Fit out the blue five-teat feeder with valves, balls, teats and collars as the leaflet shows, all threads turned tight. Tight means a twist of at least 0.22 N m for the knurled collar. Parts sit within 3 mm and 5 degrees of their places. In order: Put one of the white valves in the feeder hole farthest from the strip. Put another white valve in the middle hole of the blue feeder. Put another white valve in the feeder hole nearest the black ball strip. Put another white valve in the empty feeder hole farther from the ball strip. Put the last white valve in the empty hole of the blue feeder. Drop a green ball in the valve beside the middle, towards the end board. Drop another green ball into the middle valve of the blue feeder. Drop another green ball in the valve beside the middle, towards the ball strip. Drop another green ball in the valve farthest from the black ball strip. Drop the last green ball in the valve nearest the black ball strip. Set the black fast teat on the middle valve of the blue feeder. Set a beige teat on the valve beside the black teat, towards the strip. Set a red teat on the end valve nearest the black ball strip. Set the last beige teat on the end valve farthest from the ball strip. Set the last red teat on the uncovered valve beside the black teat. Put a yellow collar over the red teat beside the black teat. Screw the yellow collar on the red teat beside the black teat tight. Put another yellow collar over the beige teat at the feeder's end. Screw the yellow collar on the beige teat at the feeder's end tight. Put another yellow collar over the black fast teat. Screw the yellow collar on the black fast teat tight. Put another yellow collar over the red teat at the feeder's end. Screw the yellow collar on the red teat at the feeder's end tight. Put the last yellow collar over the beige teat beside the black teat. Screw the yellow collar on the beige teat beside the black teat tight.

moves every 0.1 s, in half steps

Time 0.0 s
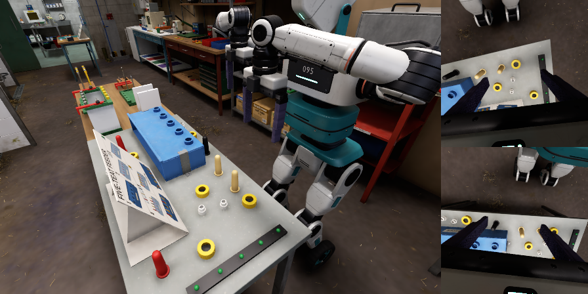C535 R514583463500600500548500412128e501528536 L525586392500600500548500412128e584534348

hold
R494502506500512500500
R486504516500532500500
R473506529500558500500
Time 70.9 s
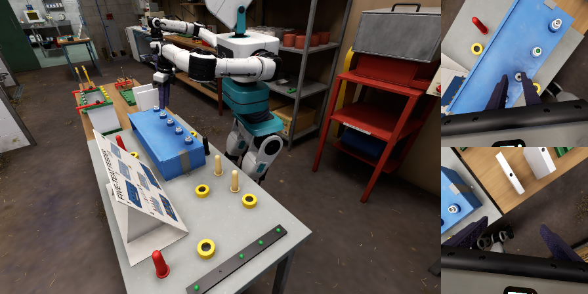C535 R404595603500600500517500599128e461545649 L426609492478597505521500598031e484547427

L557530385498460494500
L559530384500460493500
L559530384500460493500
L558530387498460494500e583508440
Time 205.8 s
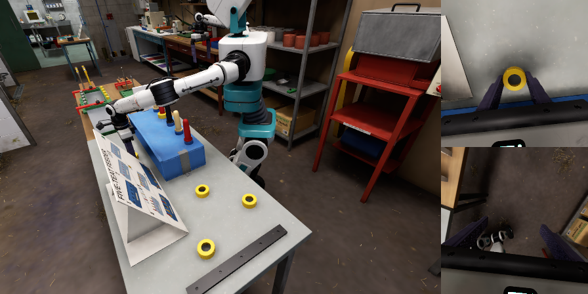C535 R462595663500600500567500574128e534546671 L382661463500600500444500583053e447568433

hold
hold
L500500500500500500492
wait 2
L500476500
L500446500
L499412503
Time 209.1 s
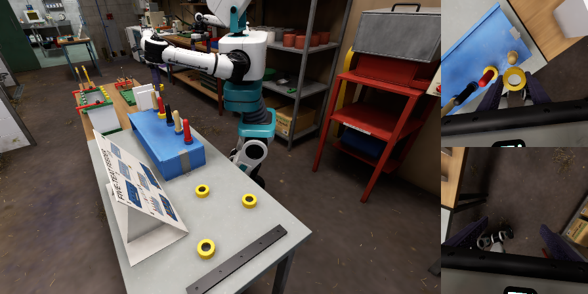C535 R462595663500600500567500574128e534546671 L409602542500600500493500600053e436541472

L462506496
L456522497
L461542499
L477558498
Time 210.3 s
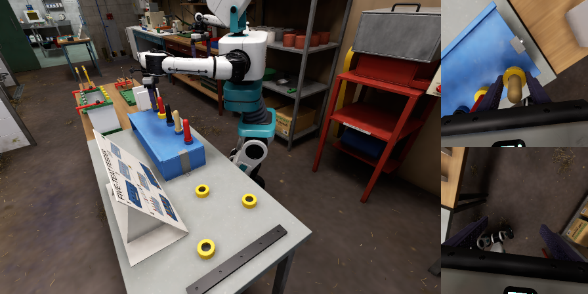C535 R462595663500600500567500574128e534546671 L400627541500600500493500600053e433553474

L501516502
L502508499
L502506499
hold
hold
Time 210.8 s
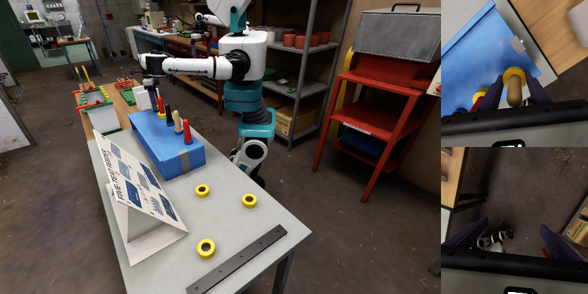C535 R462595663500600500567500574128e534546671 L399629541500600500493500600053e433554474

L502506499500546500500
L502506499500592500500
L502506499500610500500
L502506499500610500500
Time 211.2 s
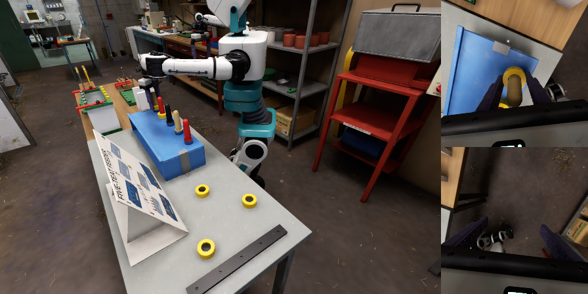C535 R462595663500600500567500574128e534546671 L399629541499600500554500584053e433555474

L502506499499610498500
L502506499499612498500
L502506499500612500500
L502506499500610500500
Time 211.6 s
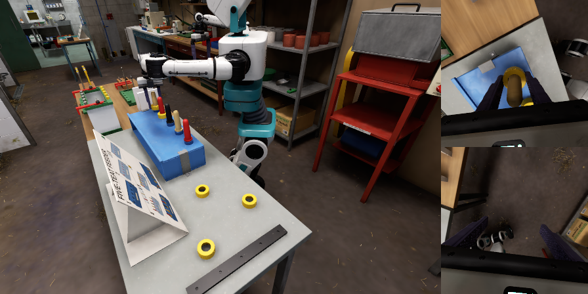C535 R462595663500600500567500574128e534546671 L399629541500600501598500518053e433557474

L502506499500610500500
L502506499500612500500
L502506499498612501500
L502506499498610501500e499500503
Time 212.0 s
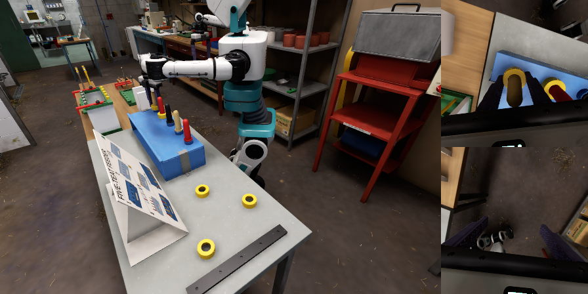C535 R462595663500600500567500574128e534546671 L399629541500600500580500440053e433558474

L502506499500610500500
L502506499500612500500
L502506499500612500500
L502506499500610500500
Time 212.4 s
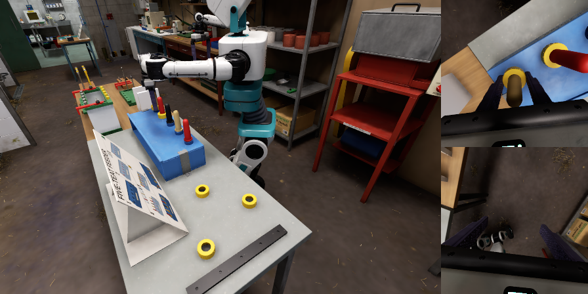C535 R462595663500600500567500574128e534546671 L399630541500600500510500400053e433558474

L502506499500610500500
L502506499500612500500
L502506499500612500500
L502506499500604500500
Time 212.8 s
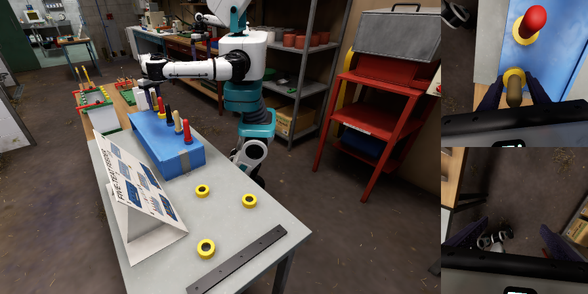C535 R462595663500600500567500574128e534546671 L399630541500600500434500425053e433559474

L502506499500564500500
L502506499500524500500
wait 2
L500500500
hold
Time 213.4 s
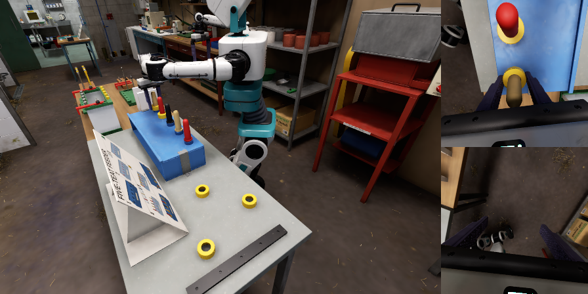C535 R462595663500600500567500574128e534546671 L399630541500600500421500439053e433559474

hold
hold
L500500500500500500512
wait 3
L500500500500496500500
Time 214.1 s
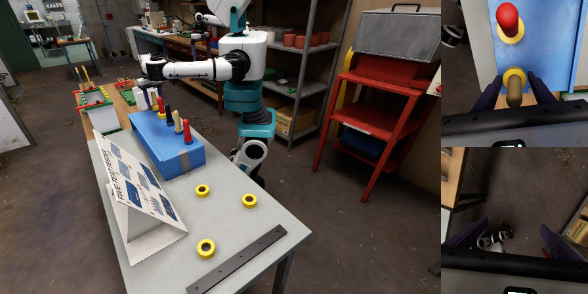C535 R462595663500600500567500574128e534546671 L399630541500600500421500439065e433559474

L500502500500464500500
L502504499500422500500
L502504499500398500500
L500502500500392500500
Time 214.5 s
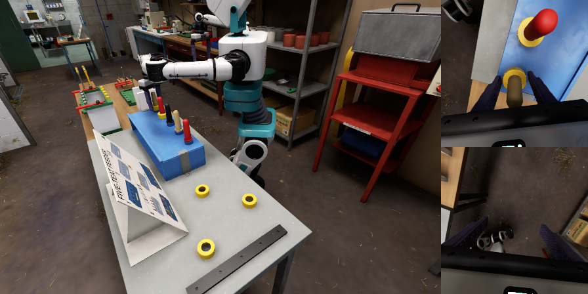C535 R462595663500600500567500574128e534546671 L400630541500600500459500409065e433559474

L500500500499392498500
L500500500500392500500
L500500500500392500500
L500500500500392500500
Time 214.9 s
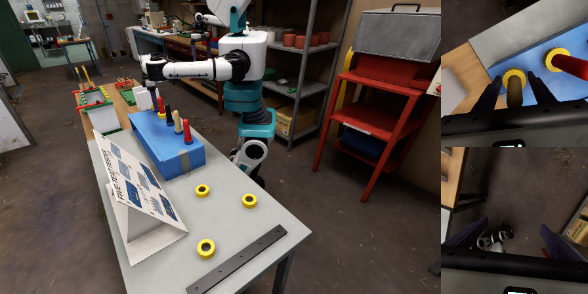C535 R462595663500600500567500574128e534546671 L400630541500600500538500408065e433559474

L500500500500392500500
L500500500500392500500
L500500500500392500500e502490496
L500500500501392502500
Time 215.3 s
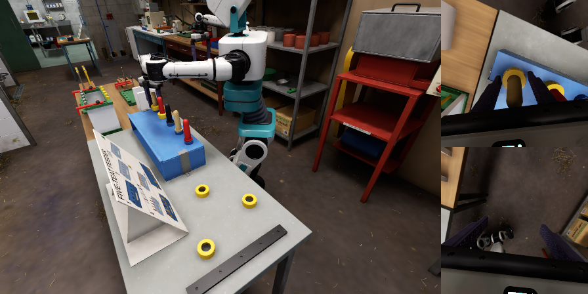C535 R462595663500600500567500574128e534546671 L400630541500600500594500465065e433559474

L500500500500392500500
L500500500500392500500
L500500500500392500500
L500500500500392500500
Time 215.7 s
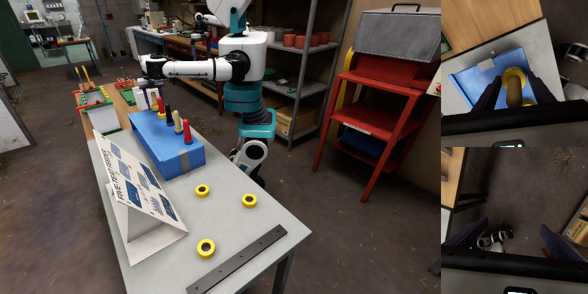C535 R462595663500600500567500574128e534546671 L400630541500600500590500544065e433558474

L500500500500392500500
L500500500500392500500
L500500500500394500500
L500500500500392500500
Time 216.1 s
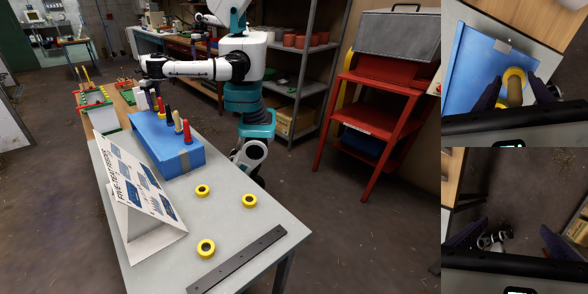C535 R462595663500600500567500574128e534546671 L400630541500600500530500595065e433557474

L500500500500392500500
L500500500500392500500
L500500500500392500500
L500500500500392500500
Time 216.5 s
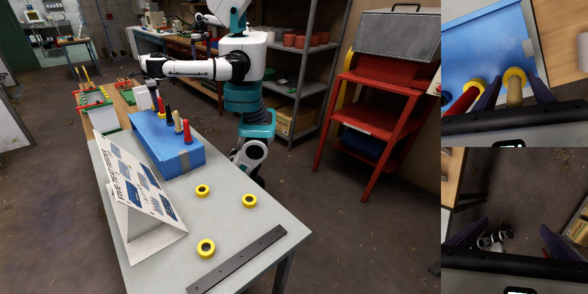C535 R462595663500600500567500574128e534546671 L400630541500600500451500587065e433557474

L500500500498392501500
L500500500498392501500e501488502
L500500500500392500500
L500500500500396500500
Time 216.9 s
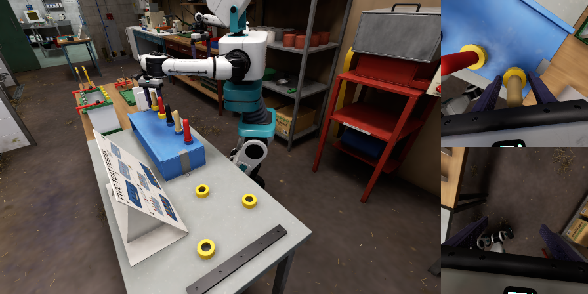C535 R462595663500600500567500574128e534545671 L400630541500600500403500524065e433555474

L500500500500430500500
L501500502500472500500
hold
L500500500500500500482
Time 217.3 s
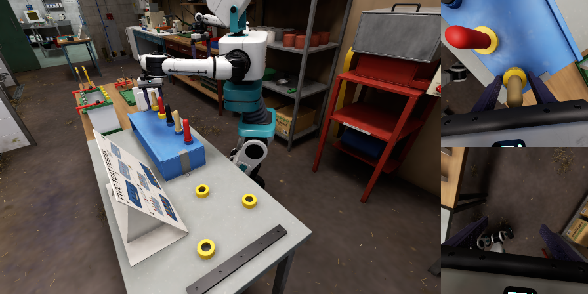C535 R462595663500600500567500574128e534546671 L400630541500600500400500492065e433555474

hold
hold
hold
hold
hold
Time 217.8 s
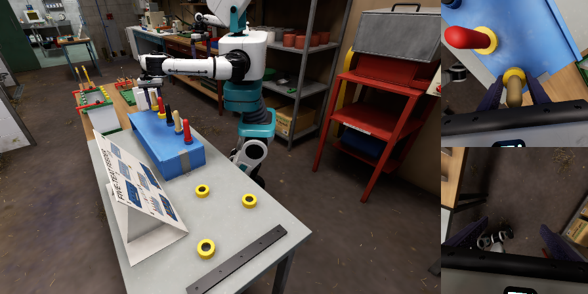C535 R462595663500600500567500574128e534546671 L399630541500600500400500492053e433555474

L502500499500504500500
L502500499500538500492
L502500499500580500500
L503500501500602500500
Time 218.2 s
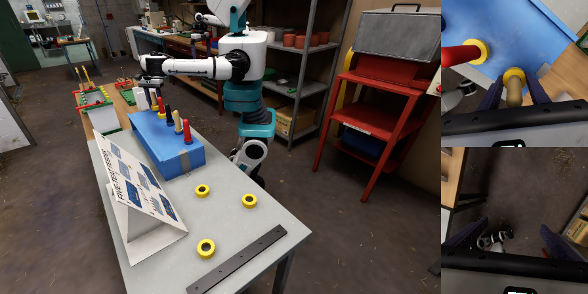C535 R462595663500600500567500574128e534546671 L399630541499600500405499531052e433555474

L503500501499608498500
L503500501499608498500
L502502499500608500500
L502500499500608500500
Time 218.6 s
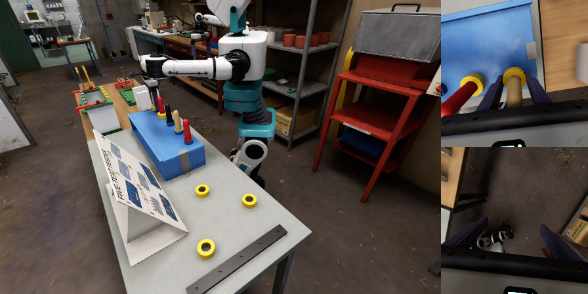C535 R462595663500600500567500574128e534546671 L399631541499600500457500590052e433557474

L502500499499608498500
L502500499499608498500
L502500499500608500500
L502502499500608500500
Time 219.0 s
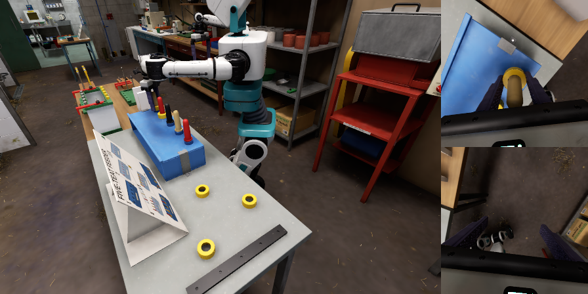C535 R462595663500600500567500574128e534546671 L399631541500600501536500593052e433558474

L502502499500608500500
L502502499500608500500
L502500499498608501500
L502500499498608501500
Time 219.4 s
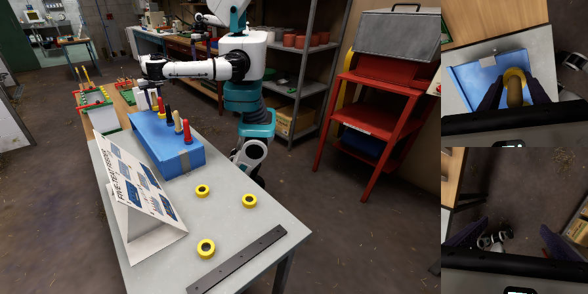C535 R462595663500600500567500574128e534546671 L399631541500600501593500537052e433559474

L502500499500608500500e500498500
L502500499498608501500
L502500499498608501500
L502500499500608500500
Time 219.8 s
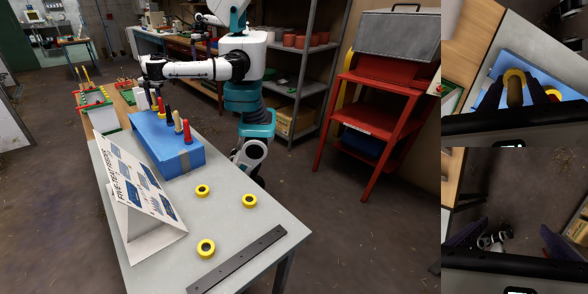C535 R462595663500600500567500574128e534546671 L399631541500600500591500458052e433559474

L502500499500608500500
L502500499500608500500
L502502499500608500500
L502500499500608500500
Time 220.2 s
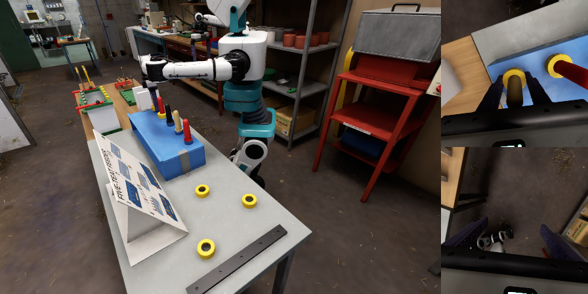C535 R462595663500600500567500574128e534546671 L400631541500600500532500405052e433560474

L502500499500608500500
L502500499500608500500
L500500500500608500500
L500500500500608500500
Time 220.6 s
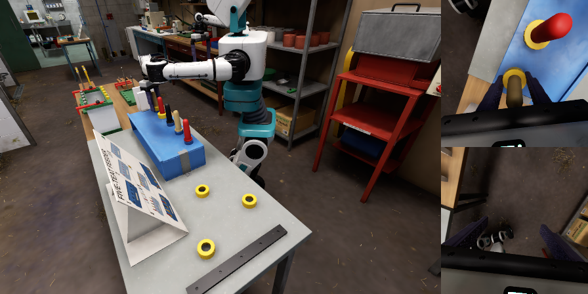C535 R462595663500600500567500574128e534546671 L400631541500600500453500412052e433560474

L500500500500606500500
L502500499500572500500
L502500499500528500500
hold
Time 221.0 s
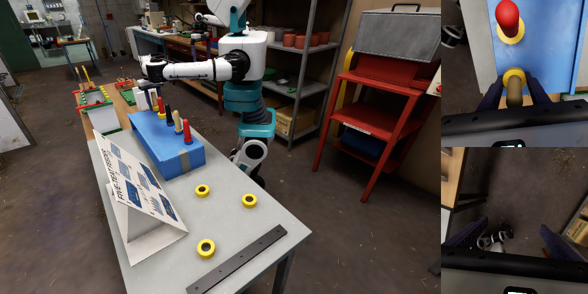C535 R462595663500600500567500574128e534546671 L399631541500600500421500439052e433561474

hold
L500500500502500499513
hold
hold
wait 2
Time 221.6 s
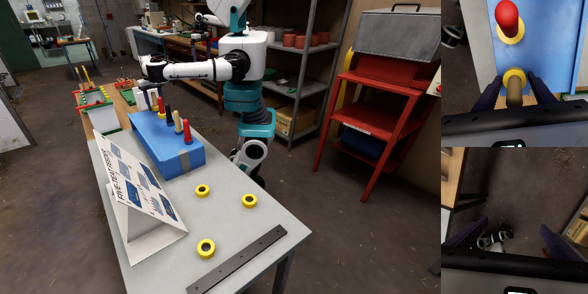C535 R462595663500600500567500574128e534546671 L400631541500600500420500439065e433561474

hold
L500500500500482500500
L500500500500442500500e499492503
L500500500500408500500
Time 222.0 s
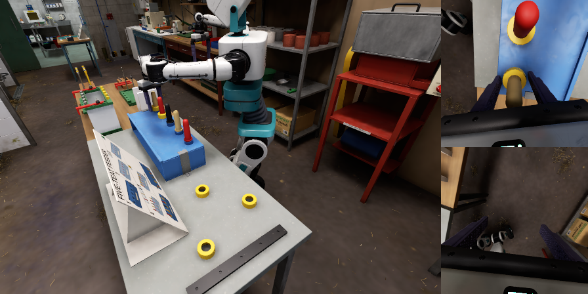C535 R462595663500600500567500574128e534545671 L399631541500600500441500419065e433560474

L500500500500394500500
L502500499500392500500
L500500500500392500500
L500500500500392500500
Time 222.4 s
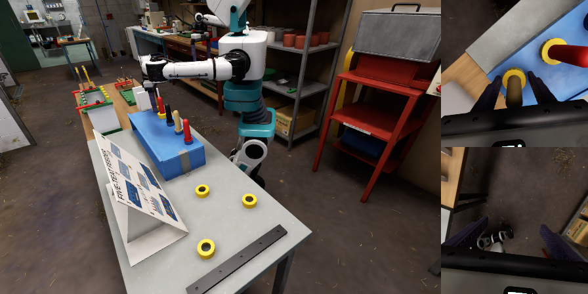C535 R462595663500600500567500574128e534545671 L400631541500600500519500402065e433560474

L500500500500392500500
L500500500500392500500
L500500500500392500500
L500500500500392500500e499492503
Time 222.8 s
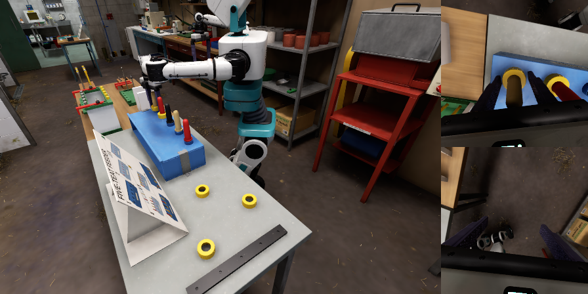C535 R462595663500600500567500574128e534545671 L400631541500600500584500446065e433560474

L500500500500392500500
L500500500500392500500
L500500500500392500500
L500500500500392500500
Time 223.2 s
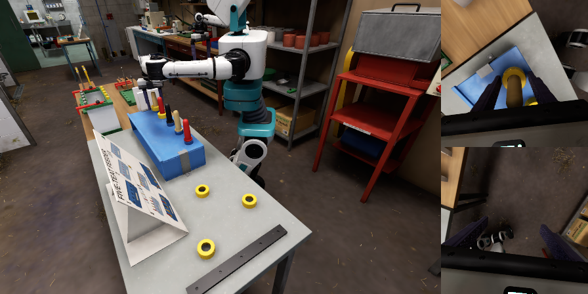C535 R462595663500600500567500574128e534545671 L400631541500600500597500525065e433559474

L500500500500392500500
L500500500500392500500
L500500500500392500500
L500500500500394500500
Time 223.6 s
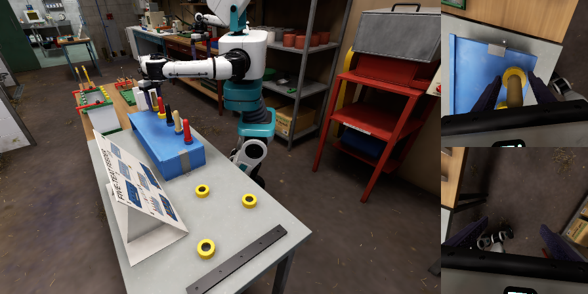C535 R462595663500600500567500574128e534545671 L400631541500600500548500587065e433559474

L500500500500394500500e502488499
L500500500498392501500
L500498500498392501500
L500498500500392500500
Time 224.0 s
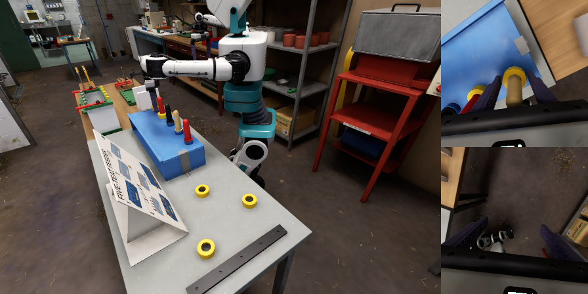C535 R462595663500600500567500574128e534546671 L400631541500600500470500595065e433557474

L500500500500392500500
L500500500500392500500
L500500500500392500500
L500500500500392500500
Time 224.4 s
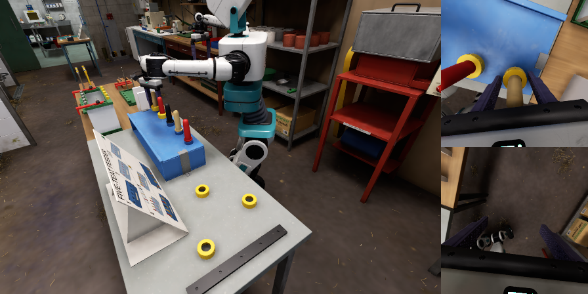C535 R462595663500600500567500574128e534546671 L400631541500600500410500543065e433556474

L500500500500392500500
L501500502500410500500
L501500502500452500500
L500500500500486500500
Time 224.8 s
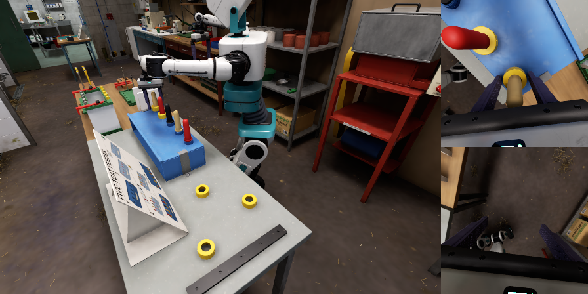C535 R462595663500600500567500574128e534546671 L400631541500600500400500493065e433555474

hold
L500500500500500500481
hold
hold
hold
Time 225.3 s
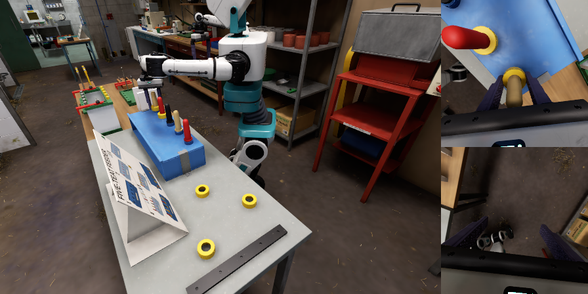C535 R462595663500600500567500574128e534546671 L399631541500600500400500492052e433555474

hold
hold
L502502499500518500493
L502502499500560500504
L502502499500594500500
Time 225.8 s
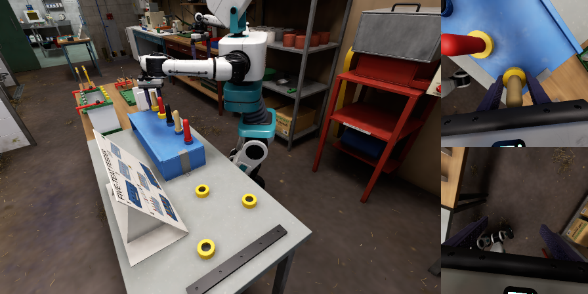C535 R462595663500600500567500574128e534546671 L399631541500600500401500512052e433556474

L502502499500606500500
L502502499500608500500
L502502499500608500500
L502502499500610500500
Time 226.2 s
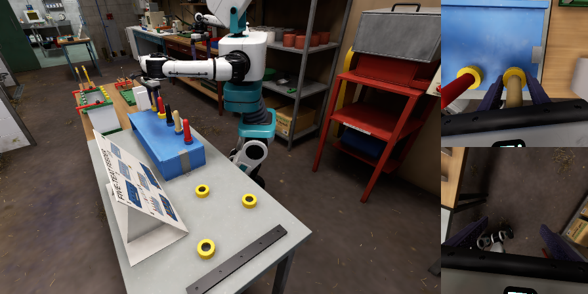C535 R462595663500600500567500574128e534546671 L399631541500600500439500580052e433557474

L502502499500610500500
L502502499500608500500
L502502499500608500500
L502502499500610500500
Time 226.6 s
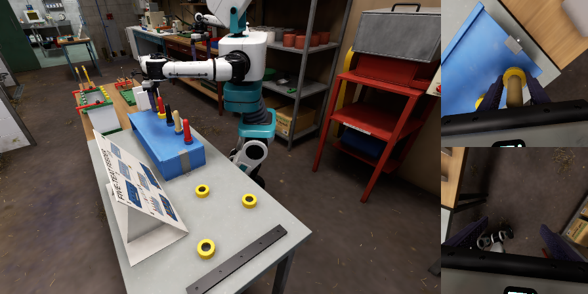C535 R462595663500600500567500574128e534546671 L399631541500600500516500599052e433558474

L502502499500610500500e501498497
L502502499500610500500
L502502499500610500500
L502502499500608500500
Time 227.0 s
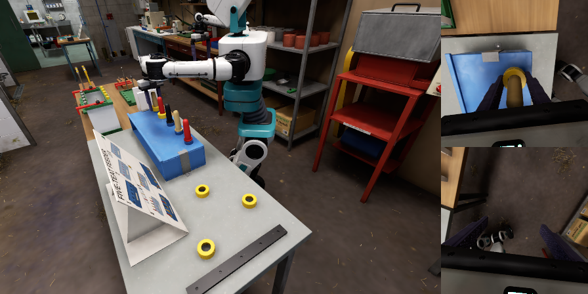C535 R462595663500600500567500574128e534546671 L399632541500600500583500555052e433559474

L502502499500608500500
L502502499500610500500
L502502499500610500500
L502502499500608500500
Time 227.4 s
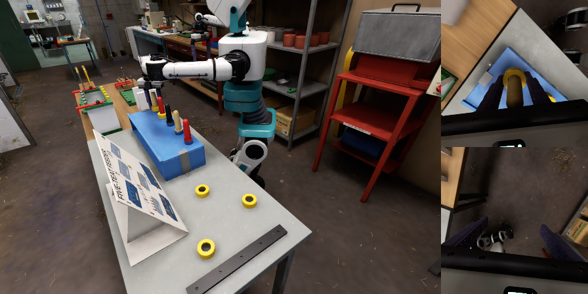C535 R462595663500600500567500574128e534546671 L399632541500600500597500477052e433559474

L502502499500608500500
L502502499500610500500
L502502499500610500500
L502502499500610500500
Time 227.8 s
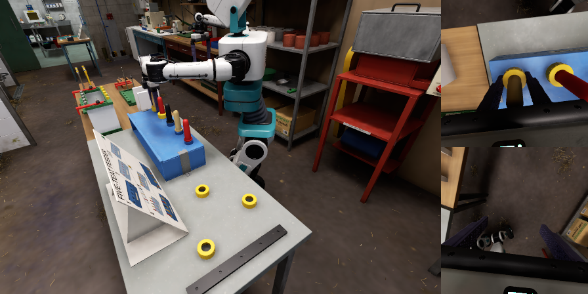C535 R462595663500600500567500574128e534546671 L400632541500600500550500414052e433560474

L502502499500608500500
L502502499500608500500
L502502499500610500500e500496500
L502502499500610500500
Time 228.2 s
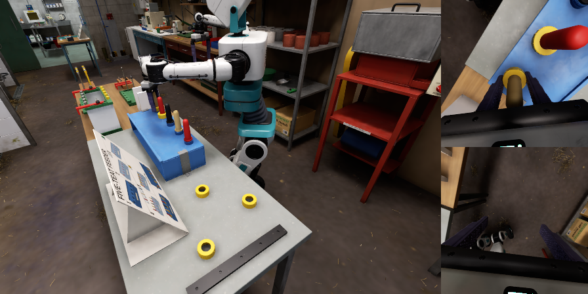C535 R462595663500600500567500574128e534546671 L400632541500600500472500404052e433560474

L502502499500610500500
L502502499500592500500
L502502499500550500500
hold
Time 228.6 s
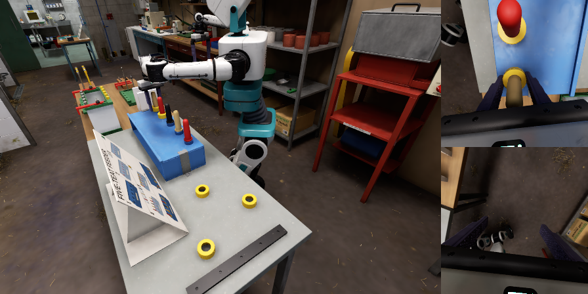C535 R462595663500600500567500574128e534546671 L399632541500600500421500439052e433560474

hold
L502502499500502500513
hold
hold
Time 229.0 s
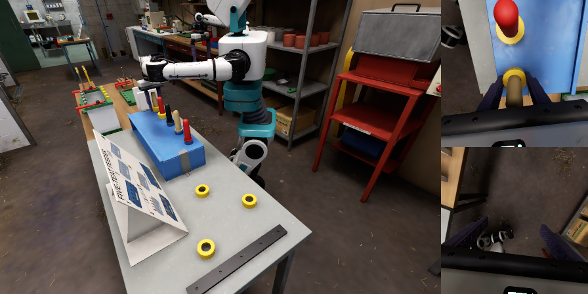C535 R462595663500600500567500574128e534546671 L399632541500600500420500440052e433561474

hold
L500500500
hold
L498500501500496500500
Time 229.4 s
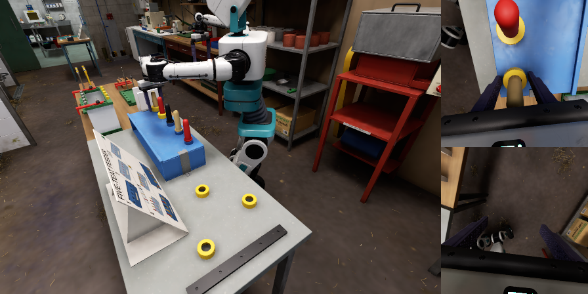C535 R462595663500600500567500574128e534546671 L400632541500600500420500440065e433561474

L500500500500462500500
L500500500500420500500
L499500498500398500500
L500500500500394500500
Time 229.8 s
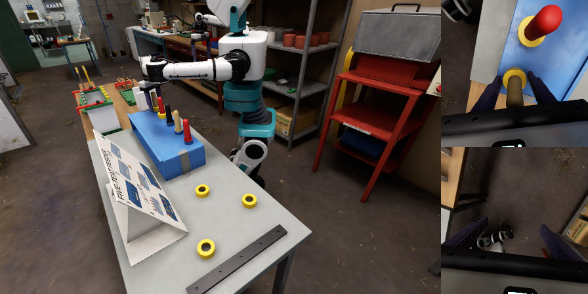C535 R462595663500600500567500574128e534546671 L400632541500600500459500409065e433561474

L500500500500392500500
L500500500500392500500
L500500500500392500500
Re500502500 L500500500500392500500e499492498
